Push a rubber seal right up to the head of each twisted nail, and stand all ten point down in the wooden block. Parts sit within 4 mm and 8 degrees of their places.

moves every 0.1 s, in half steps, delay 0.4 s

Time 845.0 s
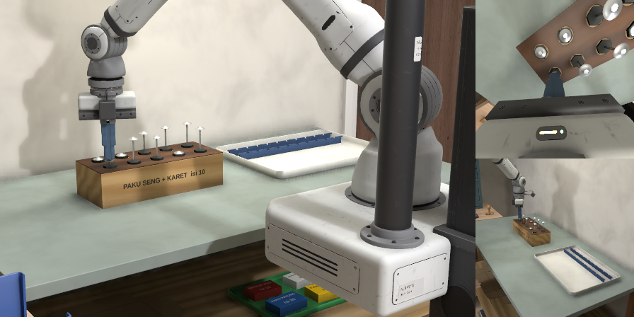C515 R434601638499600501599500515000e499488601

R502548500
R500548500
R500548500
R500548500
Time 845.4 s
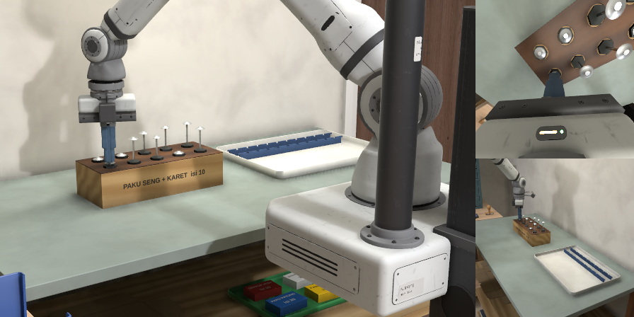C515 R434602638500600501599500515000e499489601

hold
hold
R500536500
R500522500
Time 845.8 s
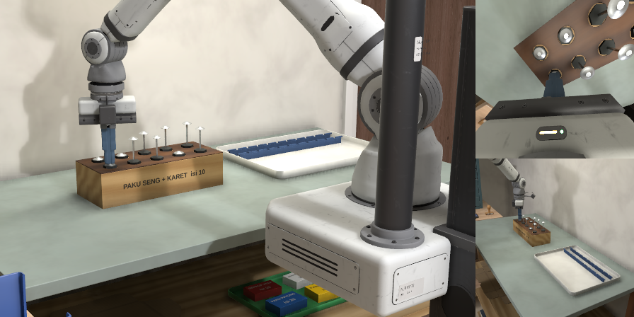C515 R434603638499600501599501515000e499489602

R500492500
R502458500
R505426503
R515418508
R535450525
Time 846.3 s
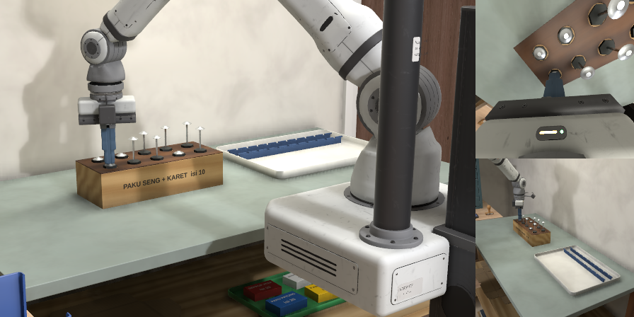C515 R434603638501600500599499515000e499489601

R554486538
R549506533
R530516520
R512522509
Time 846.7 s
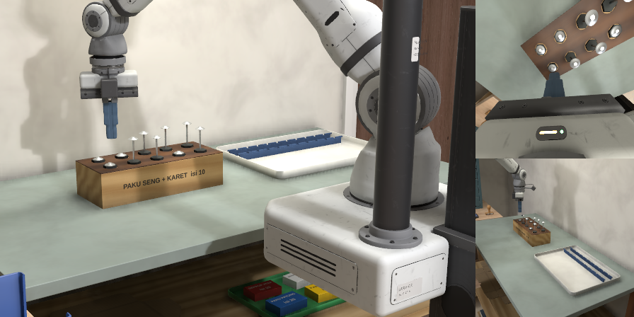C515 R437588640500600500599500515000e506482599

R503526503
R500526500
R500530498
R500534500
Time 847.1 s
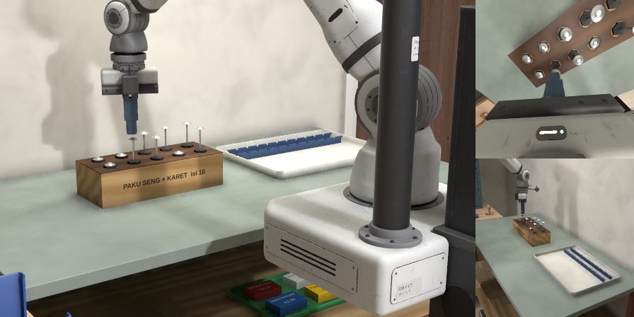C515 R445591645501600500599499515000e509481602

R500536500
R500540500
R500542500
R502544499
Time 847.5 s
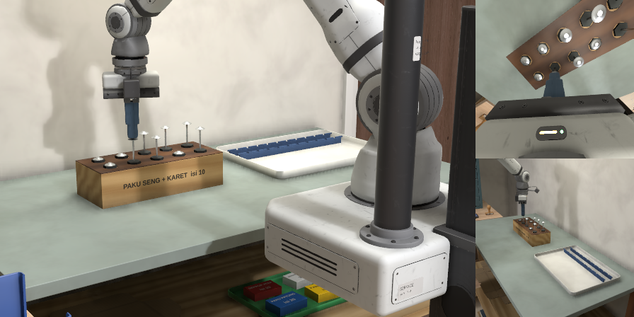C515 R445592645499600501599500515000e509481602

R502544499
R500544500
R500546500
hold
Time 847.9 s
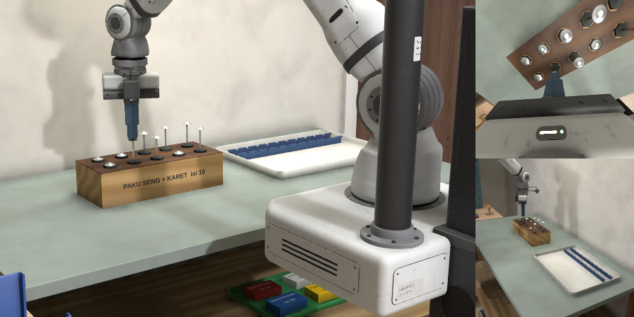C515 R445592645499600501599500515000e509482603

R502546499
R500546500
R500546500
R500546500
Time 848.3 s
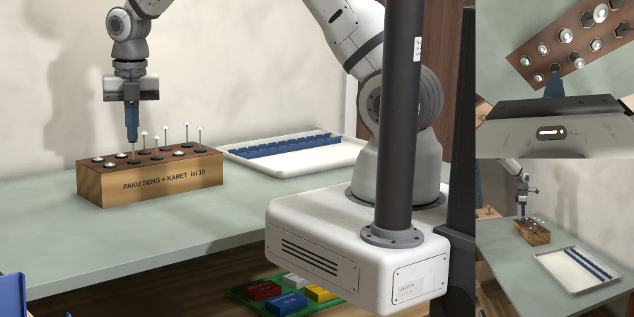C515 R445593646499600501599500515000e508482603

R502546499
R502546499
R500546500
R500548500
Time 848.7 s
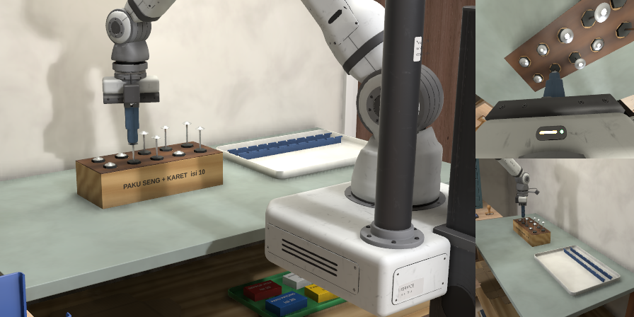C515 R445594646499600501599500515000e508483603

R502548499
R502548499
R500548500
R500548500
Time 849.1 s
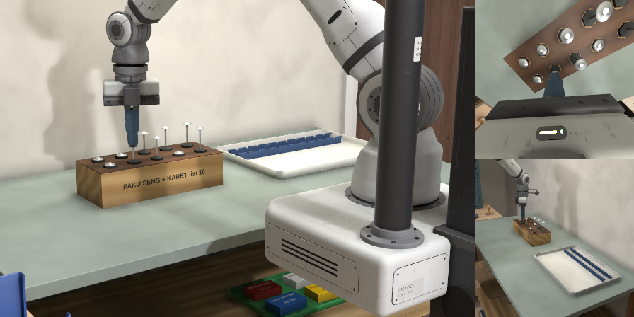C515 R445596646499600501599500515000e507483603

hold
R502546499
R502548499
R500548500
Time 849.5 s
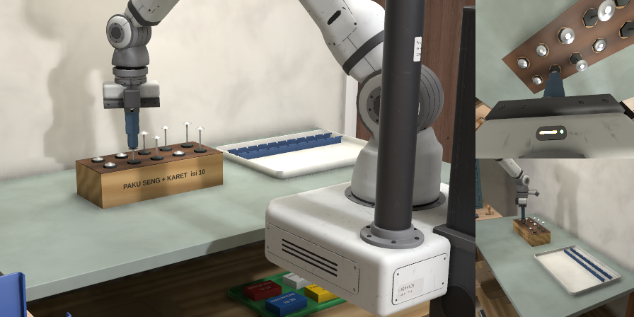C515 R445597646499600501599500515000e507484604

R500548500
R500548500
R502548499
R502548499
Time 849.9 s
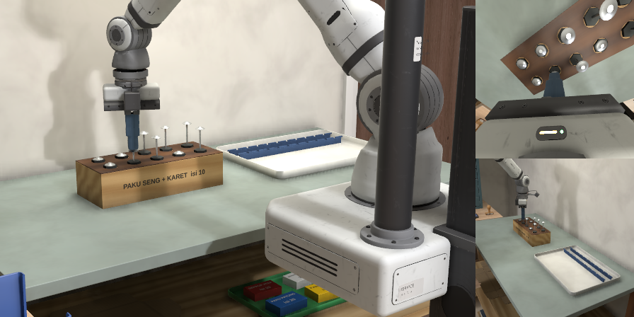C515 R445598646499600501599500515000e506484604

R500546500
R500546500
R500546500
R502546499
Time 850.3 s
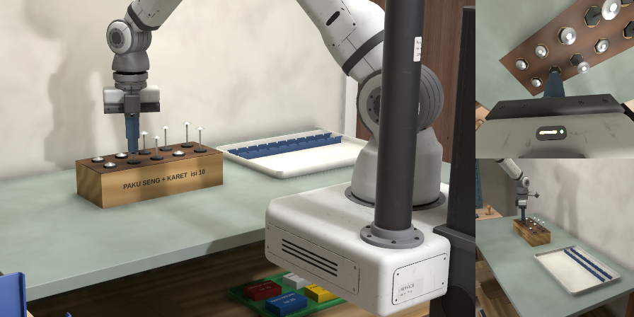C515 R445599645499600501599500515000e506485604

R502548499
R500548500
R500548500
R500548500
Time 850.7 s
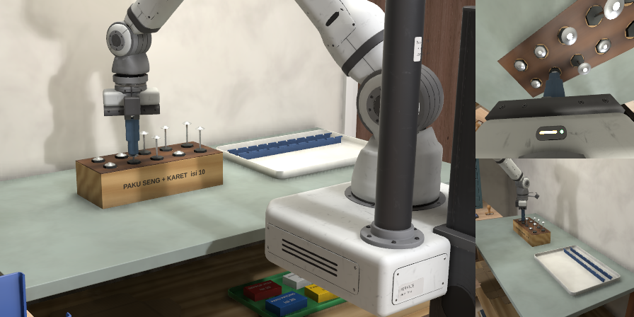C515 R445601646499600501599500515000e505485605

hold
R500546498
R500546498
hold
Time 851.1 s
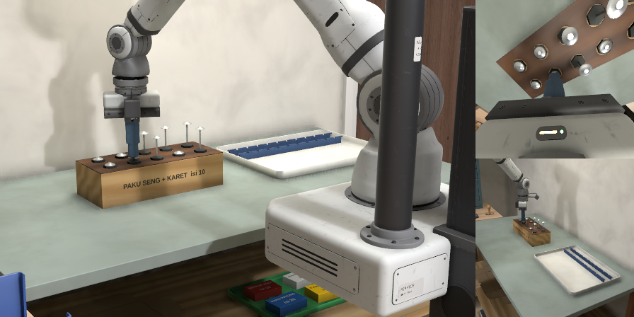C515 R445602646500600501599500515000e505486605

hold
R502542499
hold
hold
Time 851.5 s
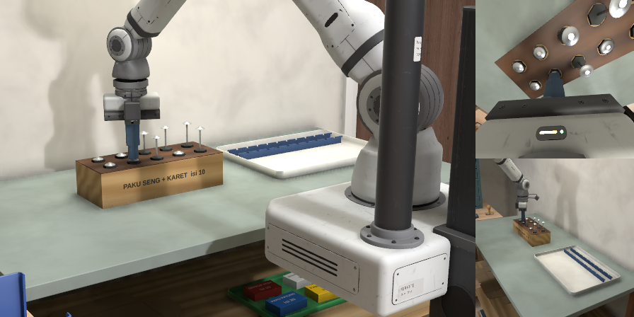C515 R445603646500600501599500515000e505486605

R500542500
hold
R500544498
hold
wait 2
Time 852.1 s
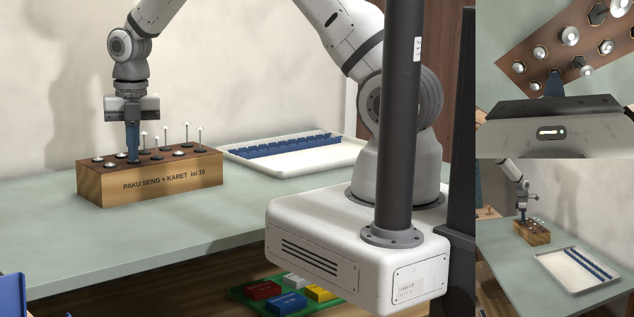C515 R445603646499600501599500515000e504486605

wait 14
R502532499
R502518499
R500488498
R502454500
R507424504
R518422511
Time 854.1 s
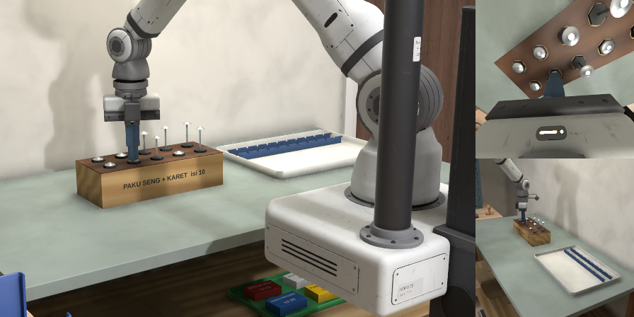C515 R445603646500600501599500515000e505486605

R538454528
R556488541
R547512533
R527522517
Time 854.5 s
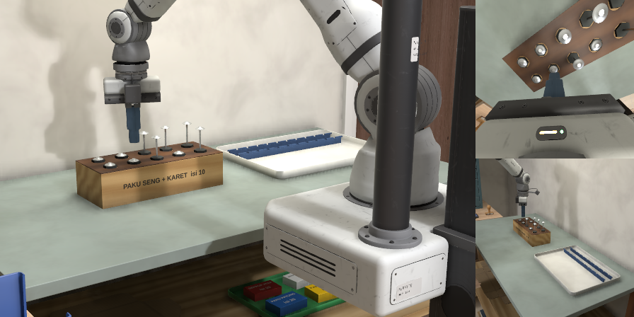C515 R447590646500600500599500515000e511480602

R509528506
R501526502
R500526500
R500530498
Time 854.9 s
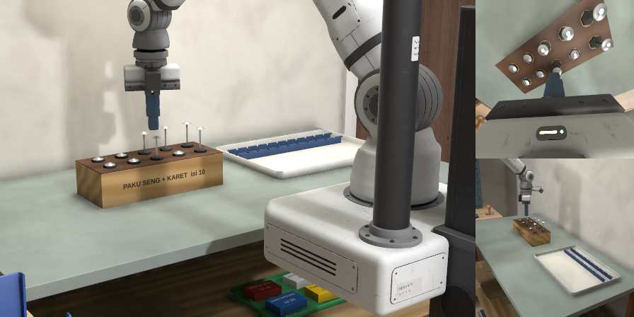C515 R456591653500600500599500515000e515479605

R500534500
R500536500
R500540498
R500542498
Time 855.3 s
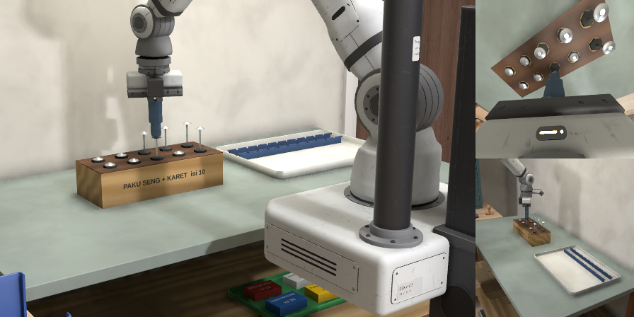C515 R456593653500600501599500515000e514479606

R502542499
R502544500
R500544500
R500544498
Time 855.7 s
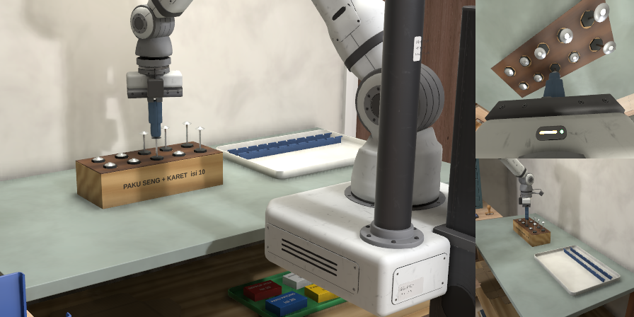C515 R456593653500600501599500515000e514480606

R500546498
R502546499
R502546499
R500546500
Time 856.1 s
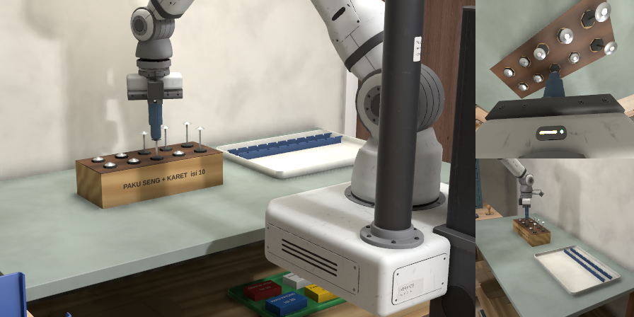C515 R456594653500600501599500515000e513480606

R500546498
R500546498
R502546499
R502546499
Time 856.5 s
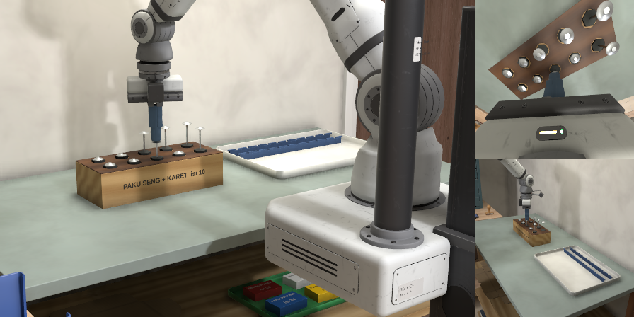C515 R456595653500600501599500515000e513481607

R500546500
R500546500
R500546498
R502546499
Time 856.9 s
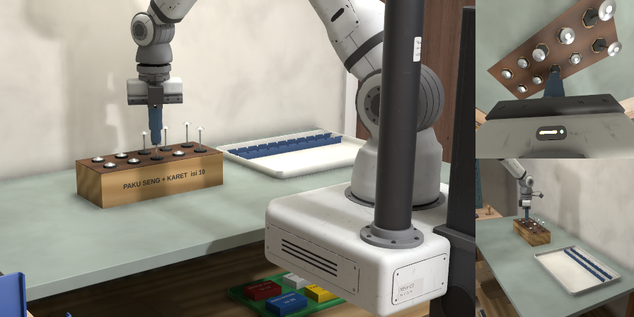C515 R456597653500600501599500515000e513481607

R502548499
R500548498
R500548498
R502546500
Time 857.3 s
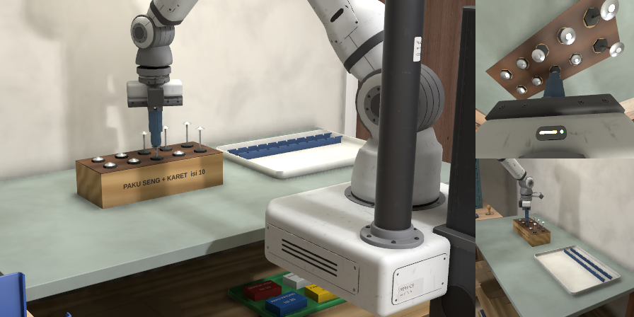C515 R456598653500600501599500515000e512482607

R502546499
R500546498
R500546498
R500546500
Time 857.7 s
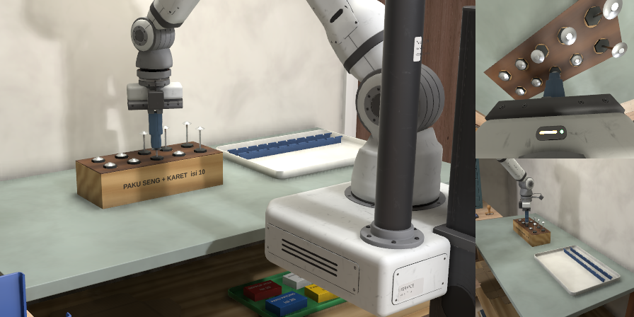C515 R456599653500600501599500515000e512482608

R502546500
R502546499
R500548498
R500548498
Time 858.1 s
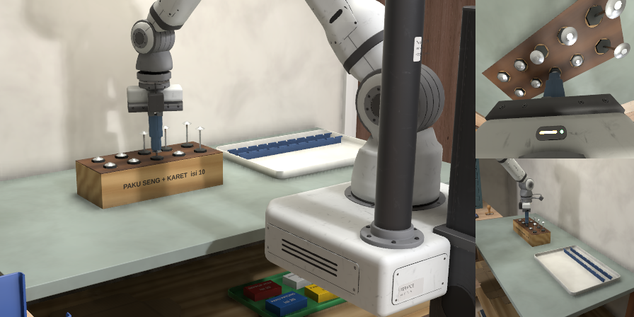C515 R456600653500600501599500515000e511483608

R502546499
R502546499
R502546499
R500546498
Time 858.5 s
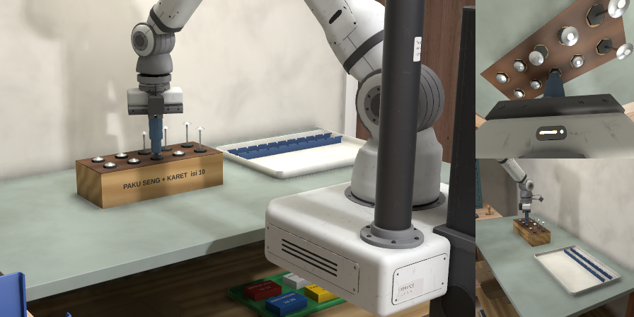C515 R456602653500600501599500515000e511483609

hold
hold
hold
hold
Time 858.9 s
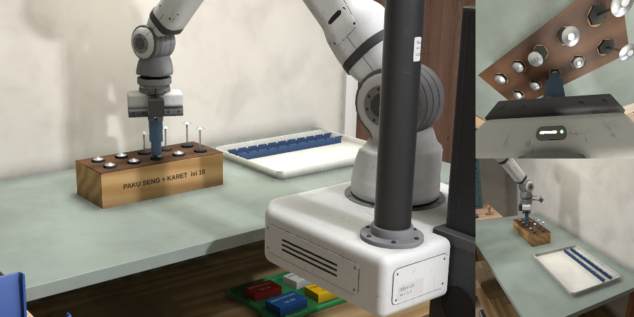C515 R456603653499600501599500515000e510484609

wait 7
R502542499
hold
hold
hold
hold
hold
hold
R502530499
R502514499
R500484498
R500452500
R494426509
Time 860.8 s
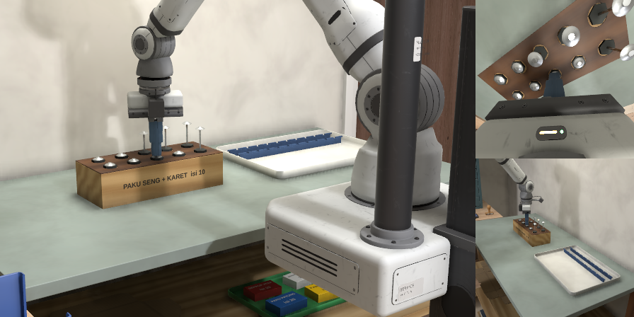C515 R456603653500600501599500515000e510484609

R487426519
R469456542
R459490558
R467518547
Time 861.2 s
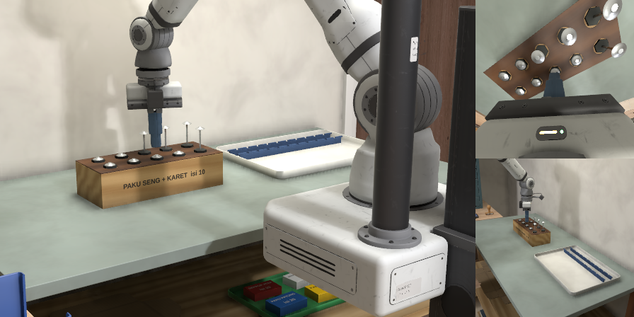C515 R456594654500600500599499515000e513480606

R486530523
R497528505
R500528500
R500528502
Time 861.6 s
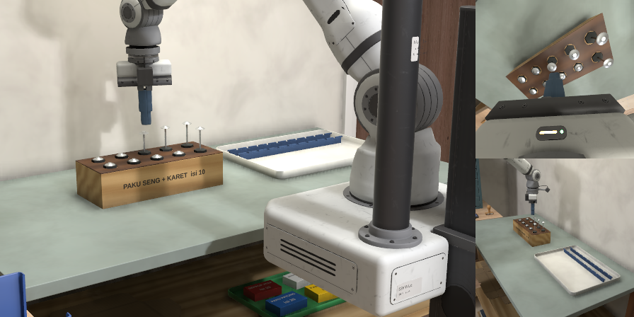C515 R449590664501600500599499515000e510485611

R500536500
R500540500
R500542500
R500546500
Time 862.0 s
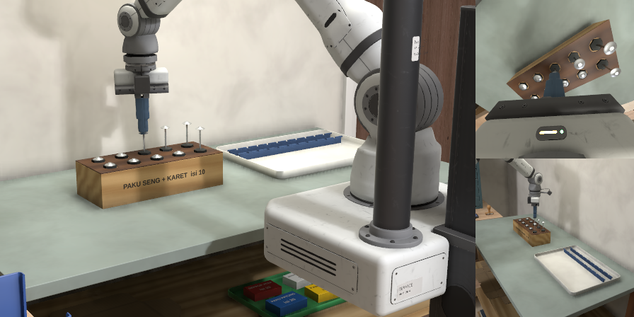C515 R448593665500600501599500515000e509487613

R500548500
R500550500
R500552500
R500556500
R500558500
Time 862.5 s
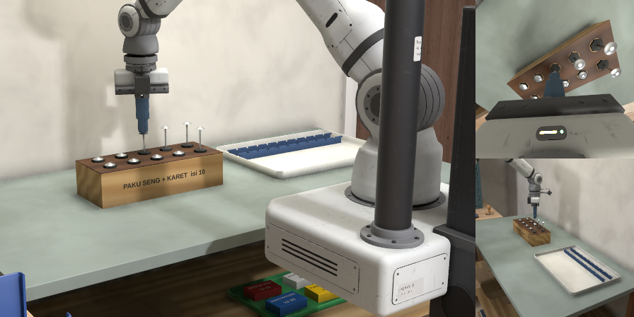C515 R448593665500600501599500515000e508487613

R502560500
R502560500
R500562500
R500562500
R500562500
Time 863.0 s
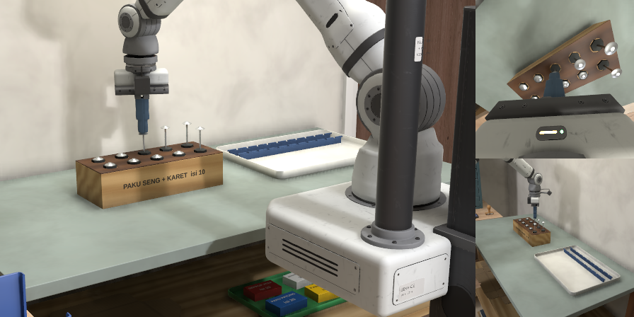C515 R448593665499600501599500515000e508488613

R502564500
R502564500
R494506507500500500510
R494504507500500500505
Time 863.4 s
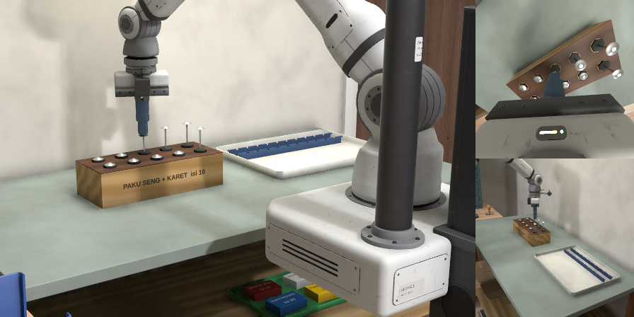C515 R448594665499600501599500515000e508488613

R495506505500500500500
hold
hold
R506502493
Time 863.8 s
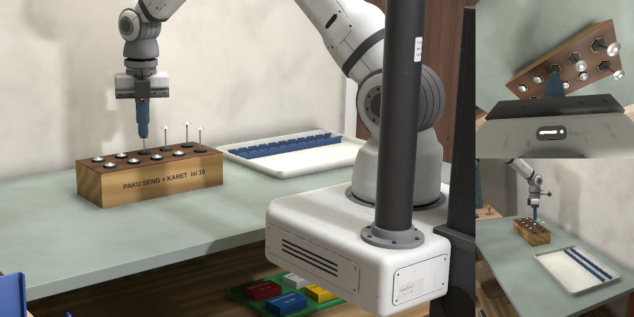C515 R447595666499600501599500515000e508488613

R511502488498500500500
R509512490
R501520496
R498526500
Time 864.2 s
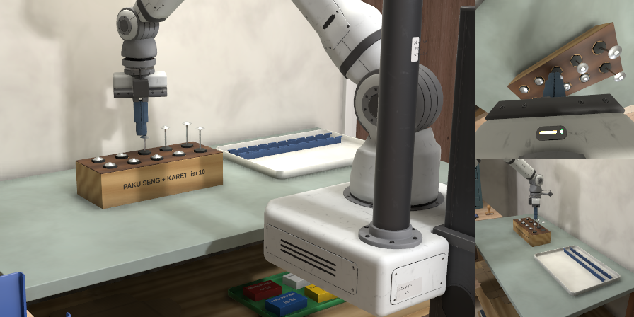C515 R447595666500600501599500515000e508488613

R500528500
R500522500
R498514500
hold
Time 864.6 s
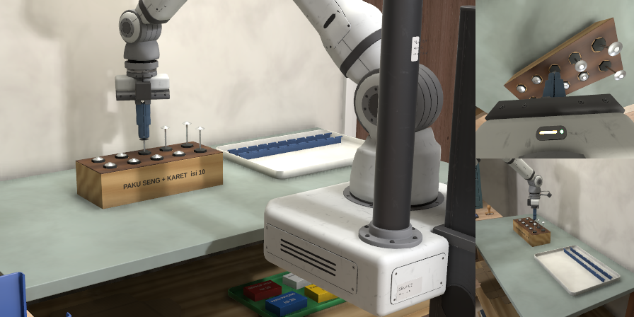C515 R448597664500600500599500515000e508489613

R500504498
R500504498
R500504500
R500504500
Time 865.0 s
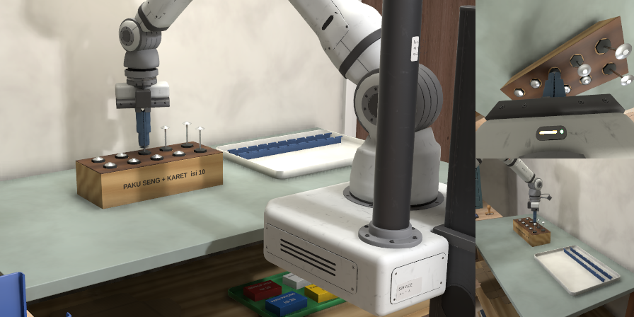C515 R448601664500600500599500515000e507490614

R500504500
R500506500
hold
R500504500
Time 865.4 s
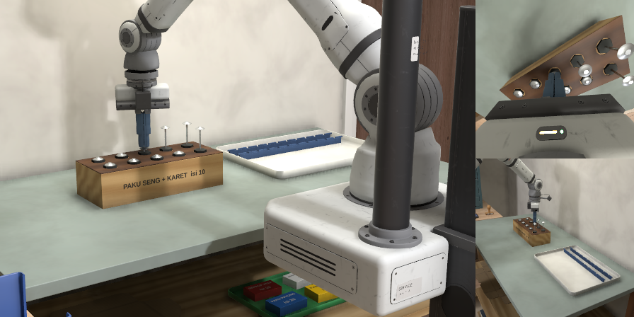C515 R448601664500600500599500515000e507490614

R500504500
R500504498
R500504500
R500504500
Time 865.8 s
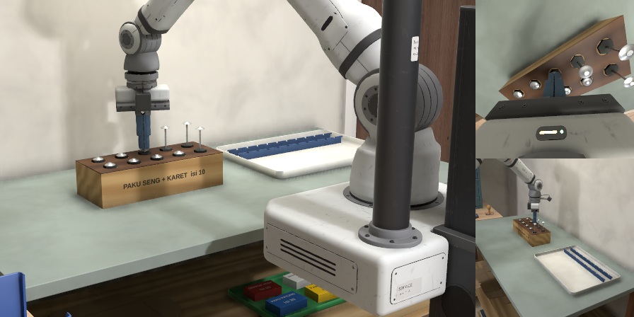C515 R448602664500600500599500515000e506490615

R500504500
R500506500
R500508500
hold
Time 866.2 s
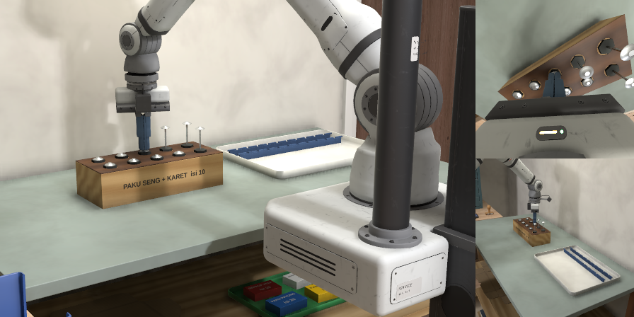C515 R448603664500600500599500515000e506491615

R500510500
R500512500
hold
R500514500
R500516500
hold
R500518500
R500520500
hold
R500522500
R500524500
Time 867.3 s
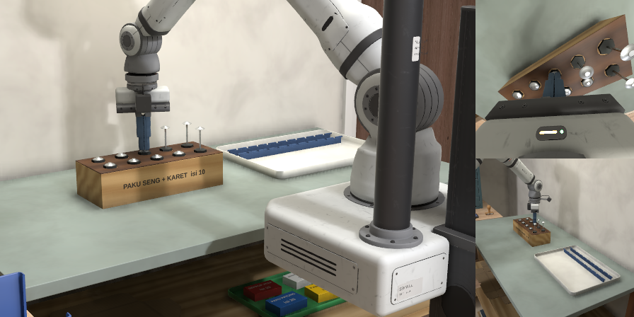C515 R448603664499600500599500515000e506491615

hold
R500526500
R500528500
hold
R500530500
R500532500
hold
R500532500
R500534500
R500536500
hold
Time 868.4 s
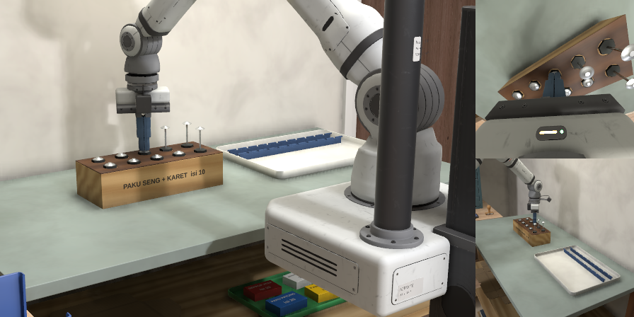C515 R448603664499600501599501515000e506491615

R500538500
R500540500
hold
R500542500
R500544500
hold
R500546500
R500548500
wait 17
R500532500
R500510500
R500470500
R503430503
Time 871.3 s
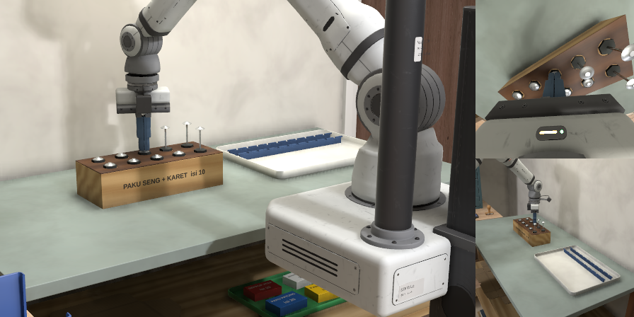C515 R448603664499600501599501515000e506491615

R529422516
R552448532
R552484538
R540508529
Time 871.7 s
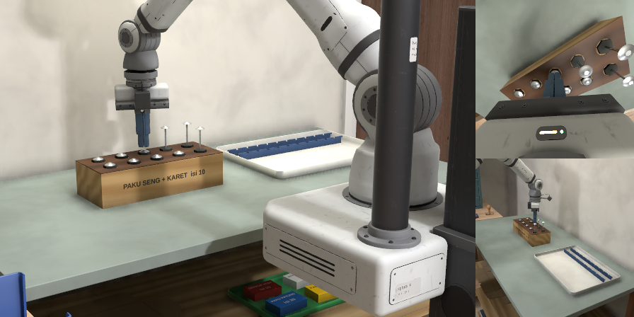C515 R448596665500600500599500515000e508488613

R523522514
R507526506
R500526502
R500536500
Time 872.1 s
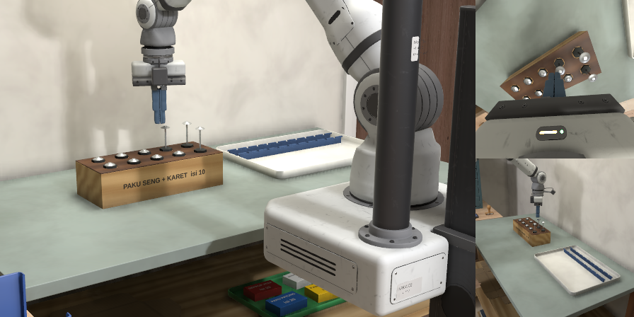C515 R458590671500600500599500515000e515484614

R500540500
R500542500
R500546500
R500548498
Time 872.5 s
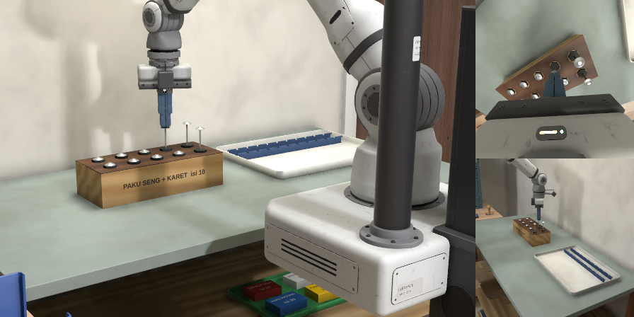C515 R459592672499600501599501515000e515484615

R500550498
R500552500
R500556500
R500556498
R500558498
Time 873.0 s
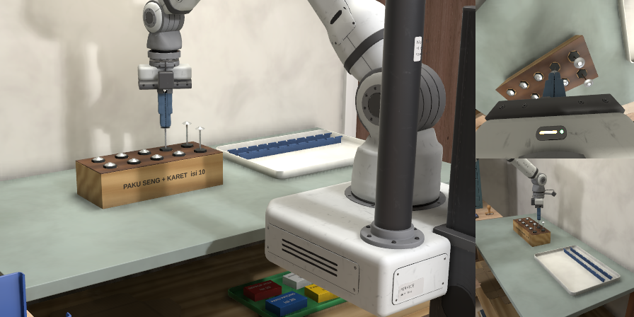C515 R459592672499600502599501515000e515485615

R500558500
R500560500
R500560500
R500562498
